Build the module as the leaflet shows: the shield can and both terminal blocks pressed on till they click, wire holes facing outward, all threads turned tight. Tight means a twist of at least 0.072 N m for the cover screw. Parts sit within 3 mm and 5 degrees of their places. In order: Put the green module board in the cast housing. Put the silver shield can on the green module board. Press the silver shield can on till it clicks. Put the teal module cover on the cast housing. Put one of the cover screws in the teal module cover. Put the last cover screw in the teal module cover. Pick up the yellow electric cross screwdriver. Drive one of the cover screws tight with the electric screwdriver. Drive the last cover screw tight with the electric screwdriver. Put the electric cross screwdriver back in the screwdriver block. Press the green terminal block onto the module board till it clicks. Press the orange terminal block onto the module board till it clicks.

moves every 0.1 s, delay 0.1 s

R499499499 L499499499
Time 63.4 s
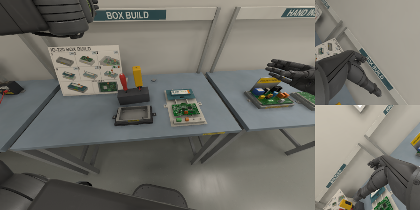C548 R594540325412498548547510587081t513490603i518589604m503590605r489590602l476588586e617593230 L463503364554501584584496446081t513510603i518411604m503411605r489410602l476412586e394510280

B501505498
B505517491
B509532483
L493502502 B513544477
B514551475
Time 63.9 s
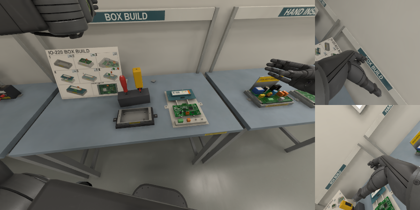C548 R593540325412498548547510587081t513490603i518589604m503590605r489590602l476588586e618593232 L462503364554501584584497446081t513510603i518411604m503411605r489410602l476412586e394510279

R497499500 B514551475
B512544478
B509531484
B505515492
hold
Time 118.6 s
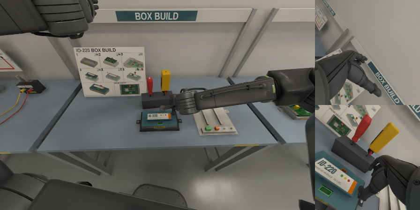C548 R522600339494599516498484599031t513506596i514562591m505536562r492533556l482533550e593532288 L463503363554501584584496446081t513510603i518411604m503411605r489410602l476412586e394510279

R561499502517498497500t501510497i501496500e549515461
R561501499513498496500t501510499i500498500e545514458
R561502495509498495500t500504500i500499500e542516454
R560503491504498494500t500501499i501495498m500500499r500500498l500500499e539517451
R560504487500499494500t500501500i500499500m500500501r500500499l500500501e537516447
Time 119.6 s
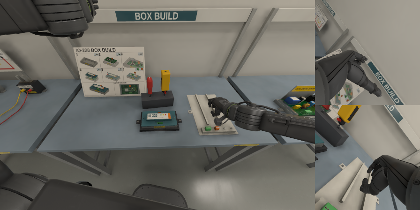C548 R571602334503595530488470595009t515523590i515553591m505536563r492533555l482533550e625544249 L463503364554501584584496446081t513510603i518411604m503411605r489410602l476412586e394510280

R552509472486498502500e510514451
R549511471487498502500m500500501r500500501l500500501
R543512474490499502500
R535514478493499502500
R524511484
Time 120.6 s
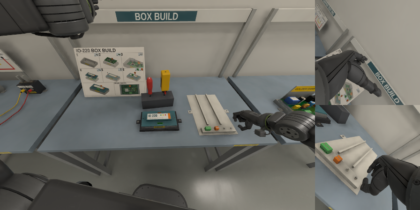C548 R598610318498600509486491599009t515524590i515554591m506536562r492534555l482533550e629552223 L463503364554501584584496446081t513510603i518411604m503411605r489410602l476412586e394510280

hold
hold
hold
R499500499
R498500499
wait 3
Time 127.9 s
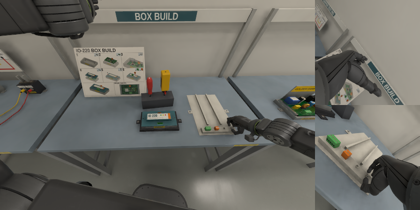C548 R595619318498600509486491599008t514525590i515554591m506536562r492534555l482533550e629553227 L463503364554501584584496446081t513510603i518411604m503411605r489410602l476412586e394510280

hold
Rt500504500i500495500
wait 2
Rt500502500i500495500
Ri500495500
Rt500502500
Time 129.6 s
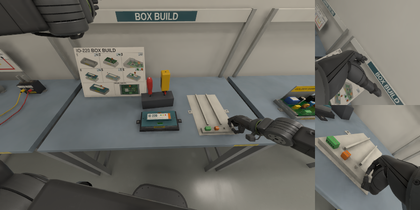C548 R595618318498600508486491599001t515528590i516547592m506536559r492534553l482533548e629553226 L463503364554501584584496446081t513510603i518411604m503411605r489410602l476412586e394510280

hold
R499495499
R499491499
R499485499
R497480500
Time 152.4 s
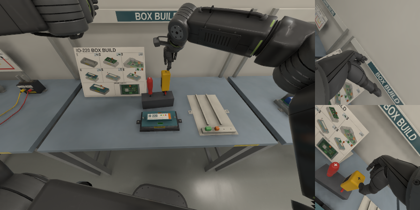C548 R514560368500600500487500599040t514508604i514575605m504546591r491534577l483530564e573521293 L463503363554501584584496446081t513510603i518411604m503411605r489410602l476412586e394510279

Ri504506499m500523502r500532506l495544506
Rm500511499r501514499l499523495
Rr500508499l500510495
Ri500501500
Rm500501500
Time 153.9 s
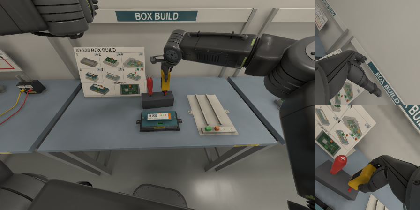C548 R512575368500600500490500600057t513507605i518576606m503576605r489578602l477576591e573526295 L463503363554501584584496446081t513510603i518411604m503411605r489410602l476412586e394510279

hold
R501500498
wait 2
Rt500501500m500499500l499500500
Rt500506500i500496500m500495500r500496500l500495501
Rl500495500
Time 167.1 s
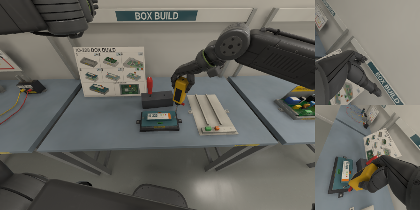C548 R525565333500600500417500555035t514516604i517564606m503563604r490562602l477559591e605534279 L463503363554501584584496446081t513510603i518411604m503411605r489410602l476412586e394510279

hold
R500499499
hold
R500499498
R500501497t503553467r501492498
R500504496
R500505496
R500505497
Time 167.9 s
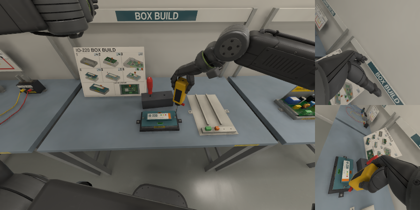C548 R525566332500600500417500555035t512516604i517563606m503564605r490564602l477559591e605534279 L463503363554501584584496446081t513510603i518411604m503411605r489410602l476412586e394510279

R500504498
R500503498
hold
Rt507552468i500468487r501491498
hold
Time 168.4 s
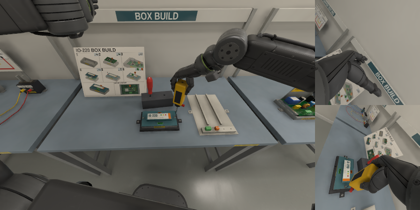C548 R525568332500600500417500555035t510516604i517563605m503564605r491565602l477559591e606535279 L463503363554501584584496446081t513510603i518411604m503411605r489410602l476412586e394510280

hold
hold
hold
hold
hold
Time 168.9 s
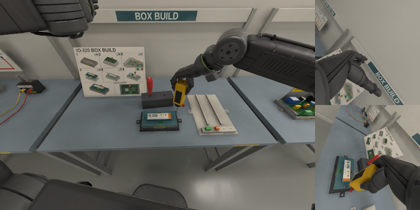C548 R525568332500600500417500555035t510516604i513563605m502564605r491564602l477559591e606535279 L463503364554501584584496446081t513510603i518411604m503411605r489410602l476412586e394510280

hold
hold
hold
R501498499t509552468r500491498
R500496499
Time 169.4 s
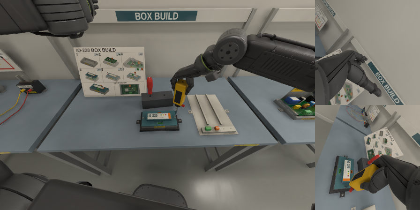C548 R525568332500600499417500555035t509516604i513563605m502564605r491564602l477559591e606535279 L463503364554501584584496446081t513510603i518411604m503411605r489410602l476412586e394510280

R499495499
R498495498
hold
hold
R500500498
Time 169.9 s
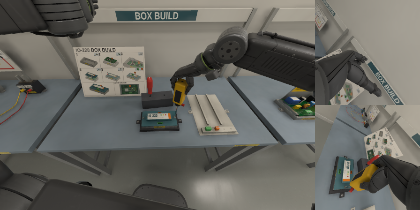C548 R524567332500600500417500555035t511516604i513564605m502564605r490564602l477559591e605534279 L463503363554501584584496446081t513510603i518411604m503411605r489410602l476412586e394510279

R500502499
R500503499
R500503499
Ri504467487r500492499
hold
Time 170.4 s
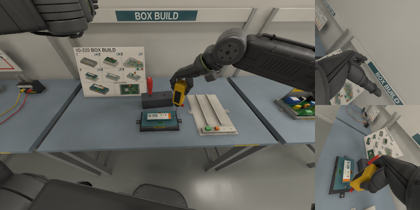C548 R524568332500600500417500555035t511516604i513564605m502564604r490564602l477559591e605535279 L463503363554501584584496446081t513510603i518411604m503411605r489410602l476412586e394510279

hold
hold
R501498499
R501496498
R500495497
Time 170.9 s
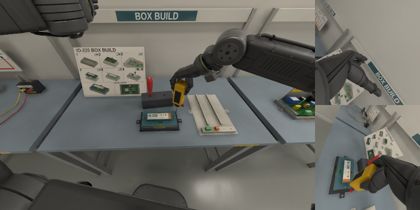C548 R524568332500600500417500555035t511516604i514564605m502564604r489564602l477559591e605535279 L463503364554501584584496446081t513510603i518411604m503411605r489410602l476412586e394510280

R500495495
hold
R500498496
R500500497
R500502498
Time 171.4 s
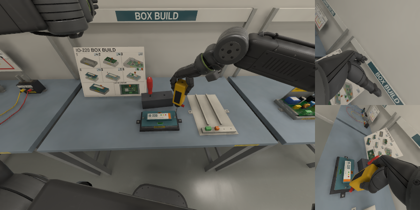C548 R524567331500600500417500555035t511516604i514564605m502564604r489564602l477559591e606534278 L463503363554501584584496446081t513510603i518411604m503411605r489410602l476412586e394510279

R500503498
R500503499
hold
hold
hold
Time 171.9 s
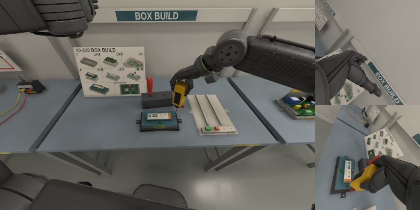C548 R524568331500600500417500555035t511516604i514564605m502564604r489564602l477559591e606535279 L463503363554501584584496446081t513510603i518411604m503411605r489410602l476412586e394510279

R500500498
R501502498
R501504498
R501505499
hold
Rt508552468i502467487r499492498
hold
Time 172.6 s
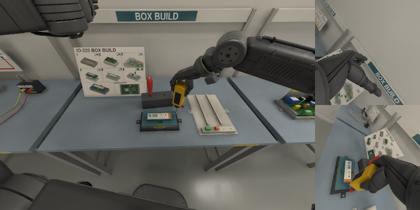C548 R524568331500600500417500555035t511516604i514564605m502564604r489564602l477559591e606535279 L463503364554501584584496446081t513510603i518411604m503411605r489410602l476412586e394510280

hold
R500505499i498469488r501493499
hold
hold
Rt512552468i494471489m500479493r501492499
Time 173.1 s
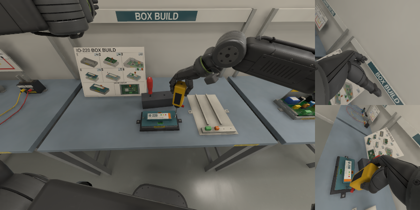C548 R524569331500600500417500555035t508516604i523562605m504565604r487564602l477559591e606535279 L463503364554501584584496446081t513510603i518411604m503411605r489410602l476412586e394510280

hold
R501504499t517551468m498477492r501493499
R501504499500501500500
hold
R501505499t517552467i491471488r501495499
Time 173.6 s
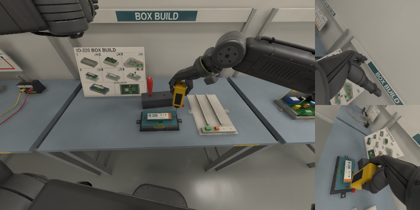C548 R524569331500600500417500555034t506517603i526561605m507566605r488559602l477559591e606535279 L463503364554501584584496446081t513510603i518411604m503411605r489410602l476412586e394510280

hold
hold
Rt509551467i498465486r502503501
Rt503549469i499462485r501510502
hold
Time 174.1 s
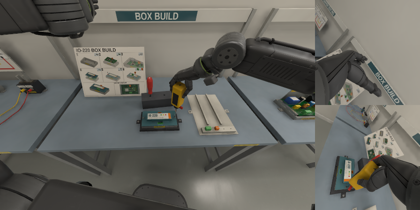C548 R524569331500600500417500556034t522520603i517567605m504565604r488552601l477559591e606536279 L463503364554501584584496446081t513510603i518411604m503411605r489410602l476412586e394510280

R501504499t499547470i500460484
Rt499547470r501508502
Rt499548470r501506502
hold
R501505499t498547470m500477492
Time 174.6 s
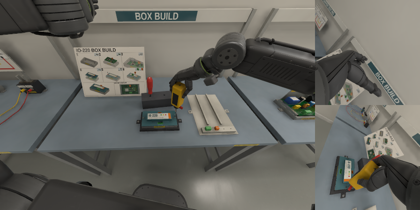C548 R524569331500600501417499556034t521520604i518567605m504566604r488554601l477559591e606536279 L463503364554501584584496446081t513510603i518411604m503411605r489410602l476412586e394510280

R501505499499501500500r502507502
hold
R500504499i499461484r503504501
Rr503500500
Rt504547471i498461485m499475491r503496499
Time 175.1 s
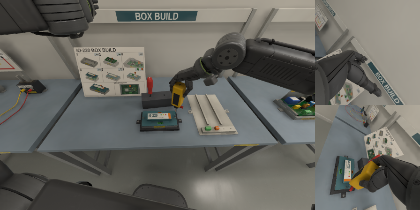C548 R524569331500600501417499557035t514520604i519567605m505568605r487558602l477559591e606536279 L463503364554501584584496446081t513510603i518411604m503411605r489410602l476412586e394510280

R501504499i498462485r503494499
R501505499
hold
Rr504497499
R501504499
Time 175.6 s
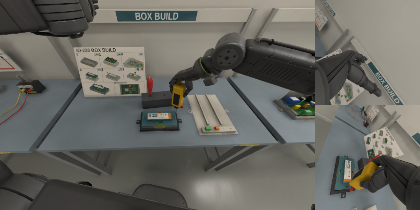C548 R524570331500600501418499557035t513519604i519566605m505567605r487558602l477559591e606536279 L463503364554501584584496446081t513510603i518411604m503411605r489410602l476412586e394510280

hold
R501504499r504494499
R501505499t510549470i498465486r504490497
Rt517550470i498468487
R501499499500500500500t520550470
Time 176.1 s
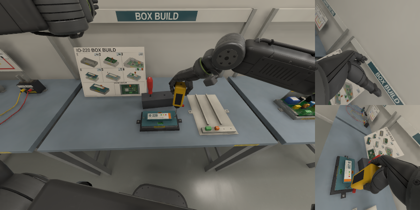C548 R524570331500600501417499556034t501518602i519562605m506567605r487562603l477559591e606536279 L463503364554501584584496446081t513510603i518411604m503411605r489410602l476412586e395510280

Rt523550470i498470488
Rt524550469
hold
Rt525551468
hold
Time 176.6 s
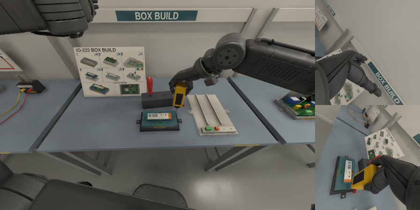C548 R524570330499600500416499555034t501518603i518562605m506567605r487562603l477559591e606536278 L463503363554501584584496446081t513510603i518411604m503411605r489410602l476412586e394510279

hold
hold
R500498499500499500500i499468486m498477491r503493498
R500496499500497500500
R500495499500494500500i499466486m498478492r503502500
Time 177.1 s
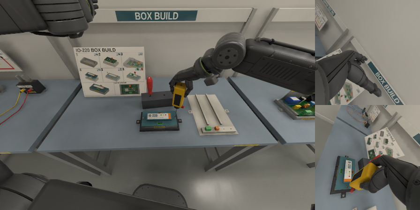C548 R524569330500600500416500555036t513516604i518564605m505565604r488556602l477559591e606536279 L463503363554501584584496446081t513510603i518411604m503411605r489410602l476412586e394510279

R500494498501491500500t508552467r503505501
R501494498500488500500t504550468i500463485m500480493
R501495498500486500500
R501496498500485500500t500548470i499461484
R502497498500484500500
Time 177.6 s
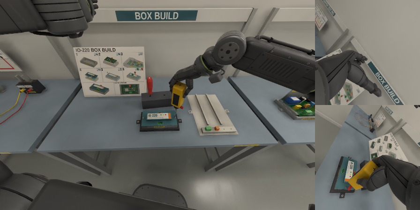C548 R524568330500600500409500542034t523520604i517567606m501564604r488553601l477559591e605538279 L463503363554501584584496446081t513510603i518411604m503411605r489410602l476412586e394510279

R501498499500484500500t496547471
R501499499499483500500
R501499499499483500500
R501499499499483500500t497547470m502479492r503506501e493505507
R501499499500483500500e492497506
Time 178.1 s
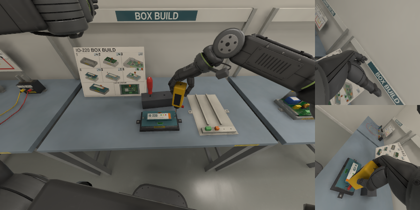C548 R525568330500600499402500520034t522520604i518567606m501565604r488554602l477559591e603541282 L463503363554501584584496446081t513510603i518411604m503411605r489410602l476412586e394510279

R501498499500484500500t496547470e493492504
R501498499500488500500
Rt497547471m502477492r504503500
hold
Rm502475491r504497499
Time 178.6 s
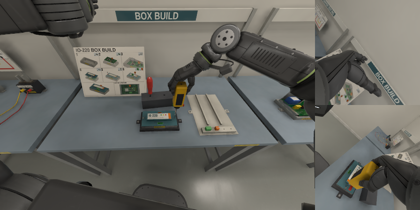C548 R525568330500600499400500501035t514520604i519567606m502567605r488558603l477559591e601539284 L463503363554501584584496446081t513510603i518411604m503411605r489410602l476412586e394510279

Rt505548471i498462485r504492497
Rr504490497
R500495498t509549470i498465485
R500488498e499488498
R499479502500505500500t510550470i498465486e497480497
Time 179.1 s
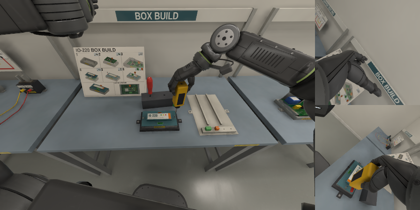C548 R525568330500600499400500500035t508518604i519564605m504567605r488559603l477559591e601539284 L463503363554501584584496446081t513510603i518411604m503411605r489410602l476412586e394510279

R497472509500514500500e495475497
R494470518500526500500e493474497
R491472527501537501500t510550469r504493498
R488477532501544501500
R487482535501548501500
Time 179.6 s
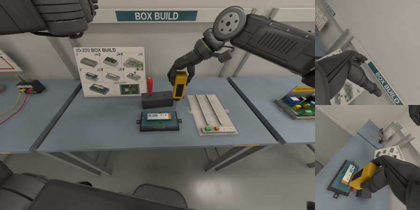C548 R523559336500600498403501524036t510518604i519564605m504567605r488558603l477559591e599530283 L463503363554501584584496446081t513510603i518411604m503411605r489410602l476412586e394510279

R487486535501550501500r504496498
R487490535501550501500
R487493535502550501500
R487496536502550501500t508551469m500477491r504493498
R487500536502547501500e453477510
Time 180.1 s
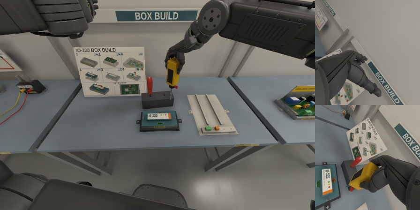C548 R518554350499600498440500580036t512517604i519564605m504566605r488558602l477559591e590518284 L463503363554501584584496446081t513510603i518411604m503411605r489410602l476412586e394510279

R488503535502542500500e451483511
R489507531502535500500i498465485r504496499e454491512
R491510525502528500500r504498499e461498512
R494511517501519500500e472502509
R497507509501511500500
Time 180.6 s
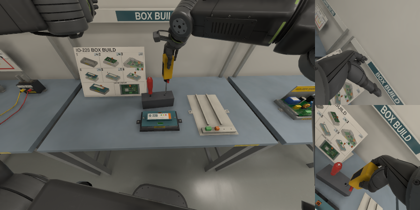C548 R514556364498600501492499600036t513517604i519564605m504566605r489557603l477559591e572512288 L463503363554501584584496446081t513510603i518411604m503411605r489410602l476412586e395510279

R500503503
hold
hold
hold
R501503500499497501500
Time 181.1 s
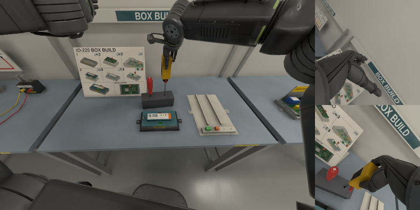C548 R513558367498600501501499600036t513517604i520564605m504566605r489557602l477559591e568512290 L463503363554501584584496446081t513510603i518411604m503411605r489410602l476412586e394510279

R502507501498495501500
R502510501
R502511500
R501515499i498464485r503497499
R501521498
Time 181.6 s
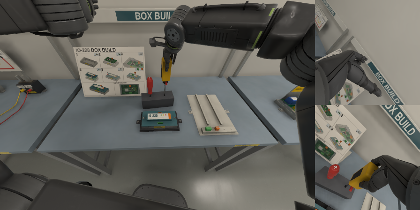C548 R513562368497600499497500600036t513517604i520564605m504566605r489557602l477559591e569515291 L463503363554501584584496446081t513510603i518411604m503411605r489410602l476412586e394510279

R501528498
R501536498i499465486r504496499e501513506
R501534500m499478492r504499499e500512506
R500524499e499508504
R501514497e500506503
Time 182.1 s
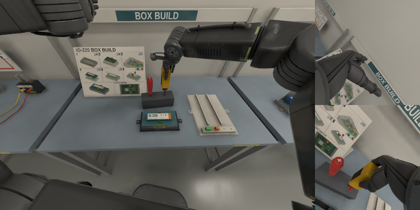C548 R513574368498600499497501600036t514517604i519564605m503566604r489557602l477559591e570519292 L463503363554501584584496446081t513510603i518411604m503411605r489410602l476412586e394510279

R501508497e499505503
R501504498i498464485r503497499e499503502
Re499502501
hold
hold
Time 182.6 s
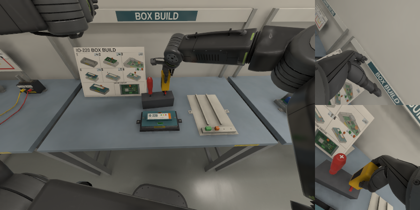C548 R513577368497600500497500600036t514517604i519564605m502566604r488557602l477559591e570520294 L463503363554501584584496446081t513510603i518411604m503411605r489410602l476412586e394510279

R501499499
hold
hold
Rt505551468r504499499
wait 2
Rr504497499
hold
Rt502540483i498474492m501484496r502497499
